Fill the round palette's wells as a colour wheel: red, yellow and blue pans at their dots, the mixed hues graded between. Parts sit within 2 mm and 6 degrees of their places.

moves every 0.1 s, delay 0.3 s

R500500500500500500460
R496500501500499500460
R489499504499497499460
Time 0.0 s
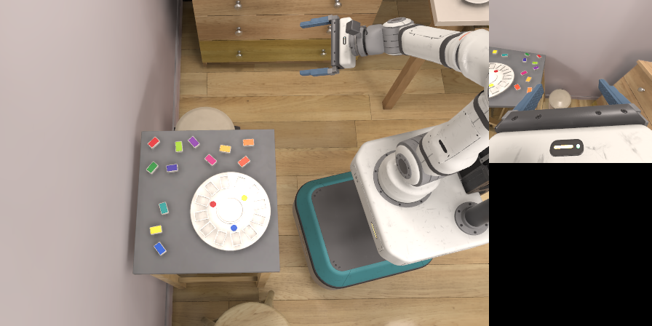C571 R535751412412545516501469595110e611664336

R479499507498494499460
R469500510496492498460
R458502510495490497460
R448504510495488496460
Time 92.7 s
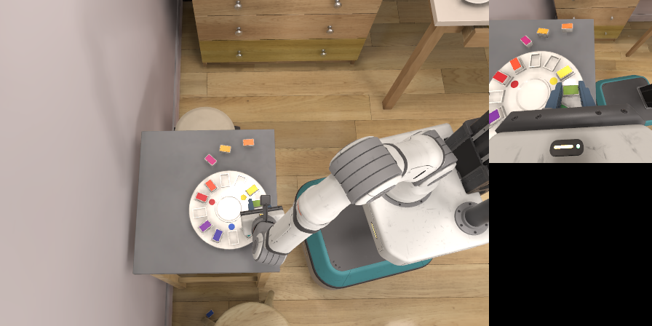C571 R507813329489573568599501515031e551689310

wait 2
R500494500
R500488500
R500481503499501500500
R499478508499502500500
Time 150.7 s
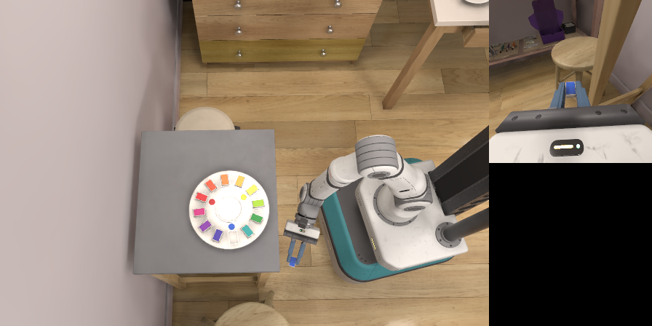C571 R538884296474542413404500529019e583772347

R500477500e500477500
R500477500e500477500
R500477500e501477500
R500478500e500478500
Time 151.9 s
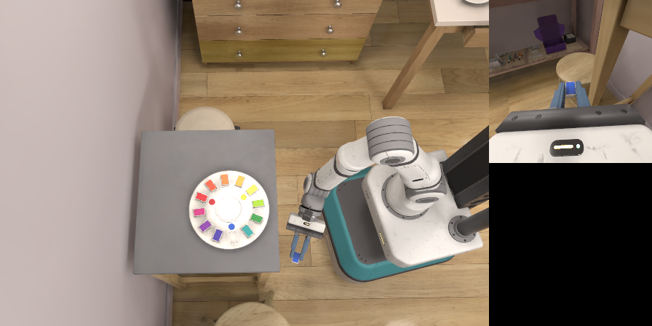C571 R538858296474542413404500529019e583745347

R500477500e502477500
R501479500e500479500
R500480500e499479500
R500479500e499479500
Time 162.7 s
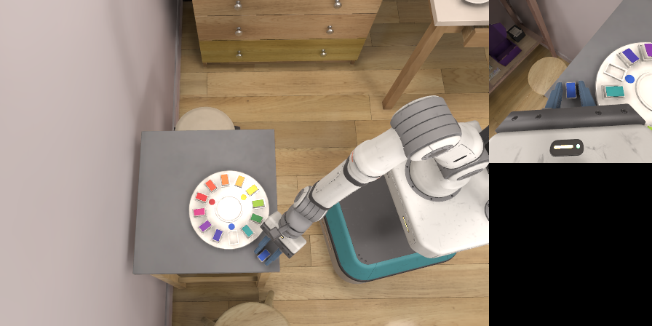C571 R510816291450574455433500574031e580691330

hold
hold
hold
hold
hold
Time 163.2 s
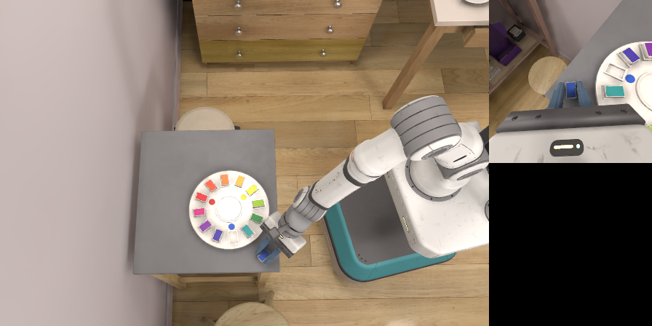C571 R510816291451574455433500574020e580691330

hold
R500493499500497500500
R500487499500493500500
R499480500500489501500
R498478501500485500500
R494479503500483500500
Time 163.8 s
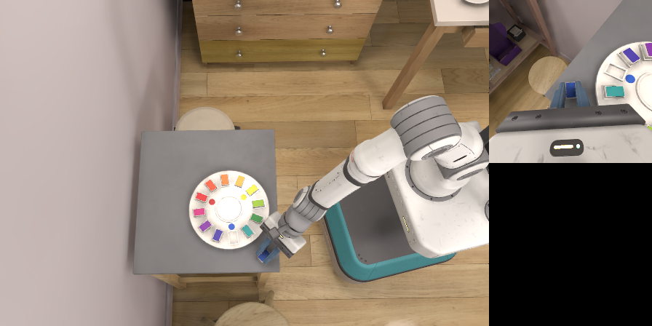C571 R510815290452574454431500572019e581689331

R491482505500482500500
R488488507500481500500
R485492509500481499500
R484497511500481499500
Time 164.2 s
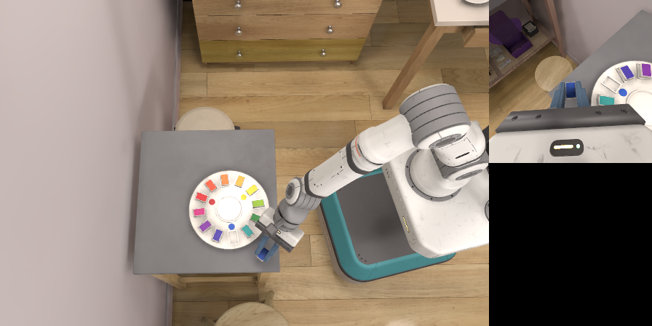C571 R509806291461574445418500557019e583688337

R484499511500481500500
R484500510500481501500
R483500510500481500500
R483500510500481500500
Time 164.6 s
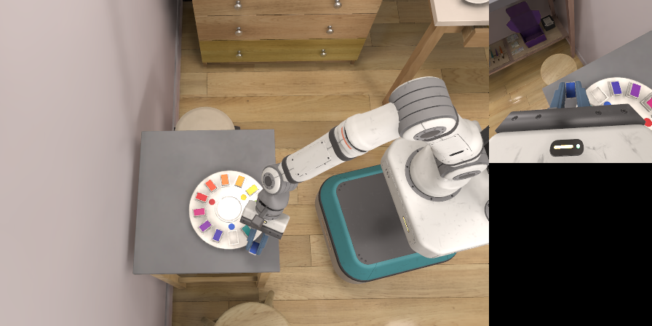C571 R503804295478575438406500534019e576692341

R484500510500482500500
R486501509500483500500
R488503508500484500500
R491509505500487500500
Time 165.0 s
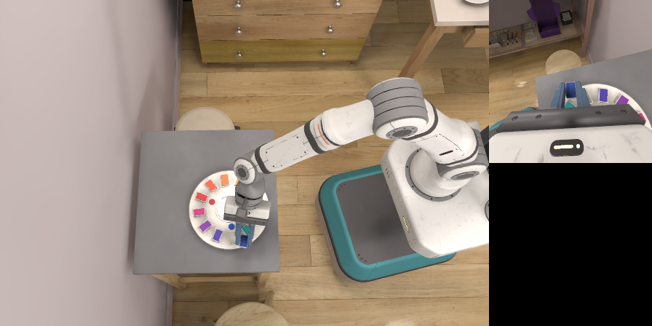C571 R496804299494575434400500508019e567699343

R494513504500491500500
R498512502
R499508501
R500504500
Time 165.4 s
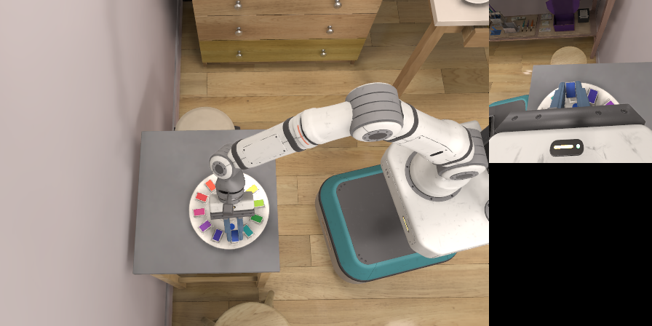C571 R492806302508575435401500488019e560706344

R500503500
hold
hold
hold
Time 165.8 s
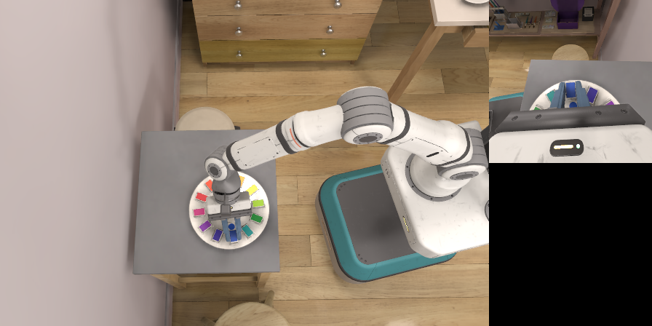C571 R491809303509575435401500486019e558708344

R500503500500499500500
R500506500
R500507500
R500505500
R500504500
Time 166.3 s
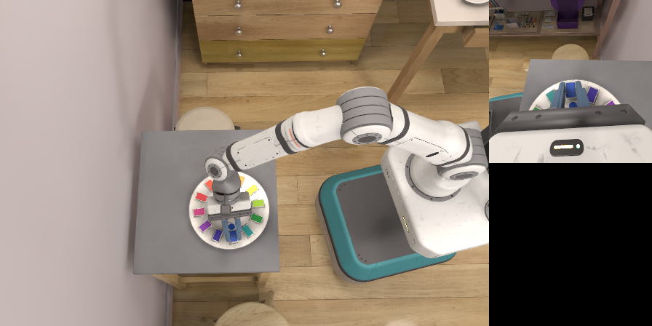C571 R491810303510575435401500485019e557708344

R500504500
R500503500
hold
hold
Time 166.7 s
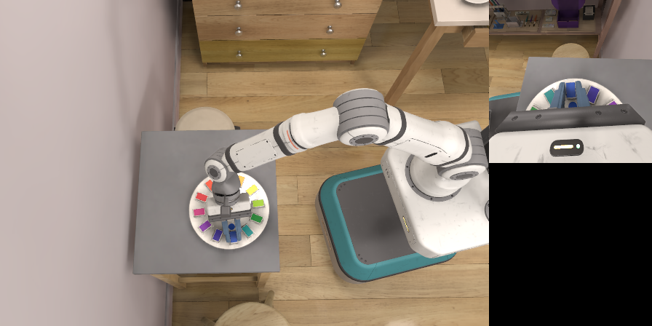C571 R491813303510575435401500485019e557710344

hold
R500500500500500500515
hold
hold
hold
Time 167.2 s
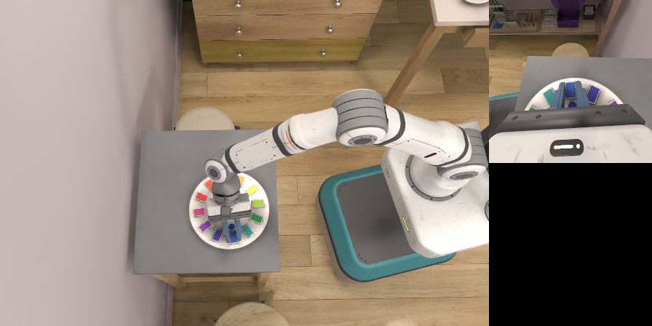C571 R491813303510575435401500485019e556710344

hold
hold
R501494501
R500487501
R500478503
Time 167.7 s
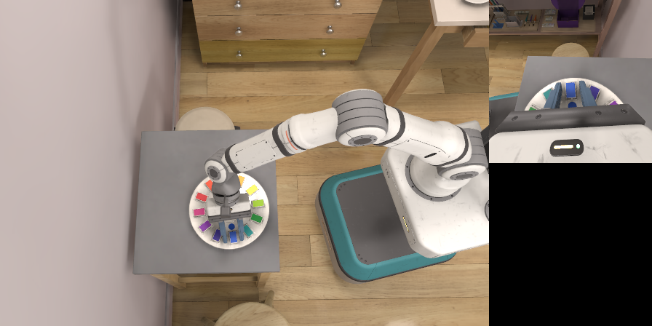C571 R491813303510575435401500485034e556710344

R499473505
R498467511
R497462517
R496460523
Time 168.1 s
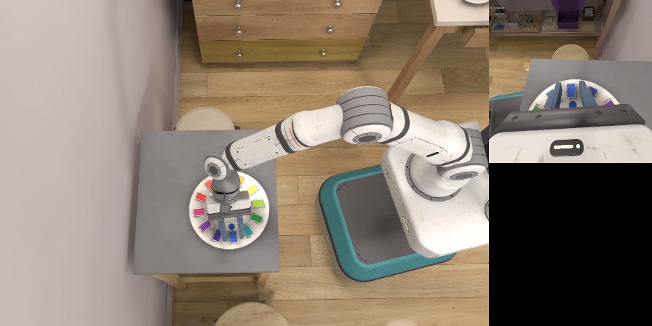C571 R491806304510575435401500485034e559706345

R496460526
R496464525
R497468523
R497475517
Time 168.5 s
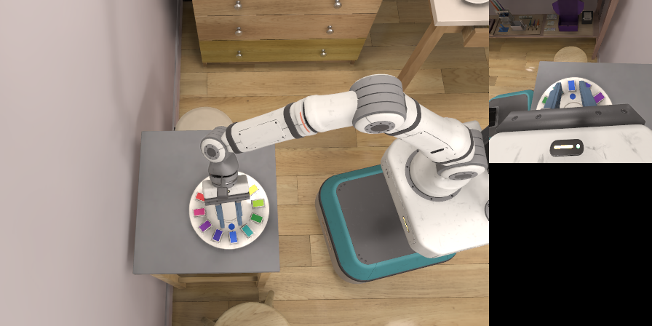C571 R490791312510576435401500485034e565701349

R498482512
R499490507
R499494504
hold
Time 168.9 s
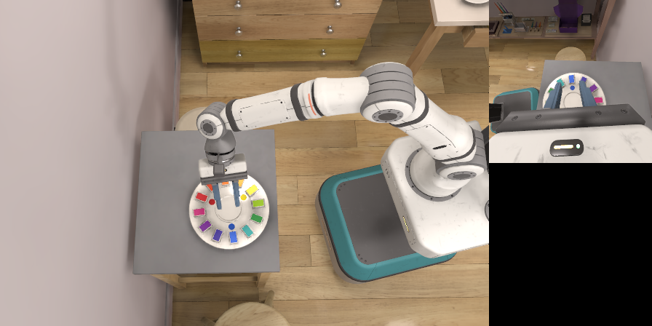C571 R489780320510576435401500486034e568698352

hold
hold
hold
hold
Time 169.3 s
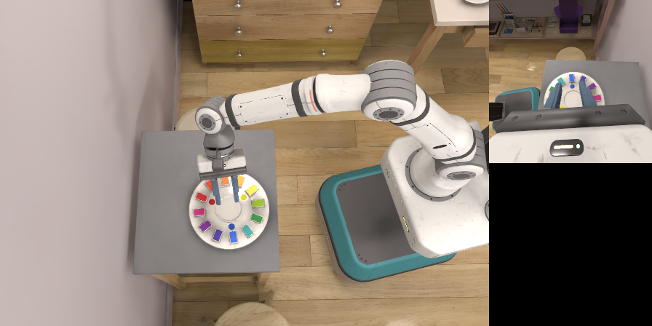C571 R489779321510576435401500485034e568698353

hold
hold
hold
hold
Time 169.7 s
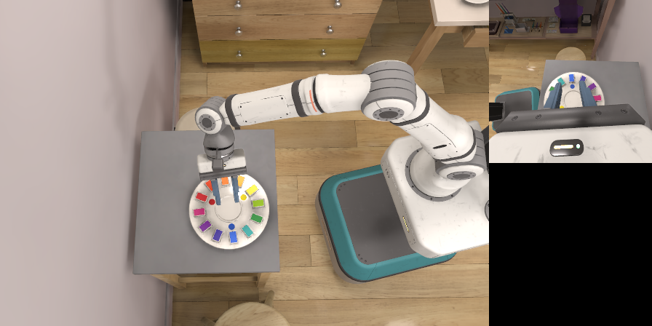C571 R489779321510576435401500485034e568698353

hold
hold
hold
hold
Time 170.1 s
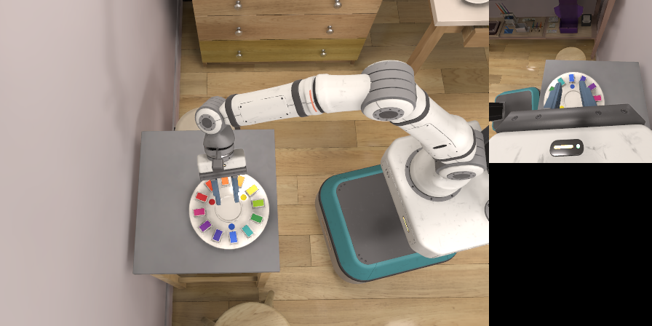C571 R489779321510576435401500485034e568698353

done
